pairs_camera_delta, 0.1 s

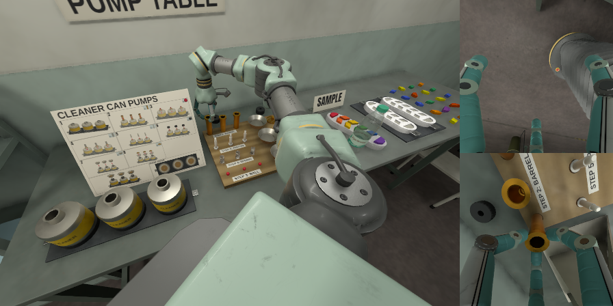R -99 -168 774, 0 67 75, -53 63 -57, 30, tips 0 -22 146, 20 12 146, -21 12 146. L -458 399 149, 0 67 74, 35 -70 63, 142, tips 0 82 147, 71 -41 147, -71 -41 147. Base. Head -50 48. Camera 567, 0 -67 -74

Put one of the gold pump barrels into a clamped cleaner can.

R: position x=+19 y=-25 z=-36 grip=-15 thumb thumb_x=+0 thumb_y=+15 thumb_z=-6 index index_x=-18 index_y=-11 index_z=-9 middle middle_x=+18 middle_y=-10 middle_z=-9 | L: position x=+0 y=+0 z=+0 | base forward=+0 left=+0 turn_left=+0.0
